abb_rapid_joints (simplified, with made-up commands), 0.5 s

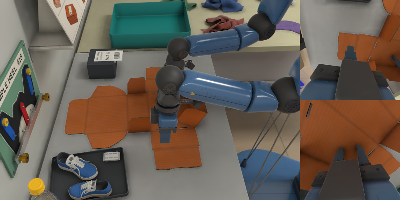R joints -22 16 78 -2 -84 -29, 544 -38 19, 19 4 -98, 76 -63 13, 43. L joints 0 18 89 0 -103 4, 550 215 85, 6 0 -100, 6 -100 0, 0. Torso joints 722. Base. Camera 556 895 826, 4 -76 -65, -100 -2 -3
T_ROB_R: MoveAbsJ [-21.8,16.2,78.4,-2.1,-83.7,-29.0], v10, fine, tool0;
T_ROB_R: g_MoveTo 42.5;
T_ROB_L: MoveAbsJ [-0.2,17.6,88.8,-0.2,-103.5,3.8], v10, fine, tool0;
T_ROB_L: g_MoveTo 0.0;
Set_torso [722.0];
Set_base [0.0,0.0,0.0];

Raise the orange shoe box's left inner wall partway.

T_ROB_R: MoveAbsJ [-21.9,15.9,76.1,-3.0,-81.1,-28.7], v20, fine, tool0;
T_ROB_R: g_MoveTo 42.8;
T_ROB_L: MoveAbsJ [7.6,12.5,85.7,-0.1,-98.7,-6.0], v200, fine, tool0;
T_ROB_L: g_MoveTo 0.2;
Set_torso [720.9];
Set_base [-0.1,-0.3,0.0];
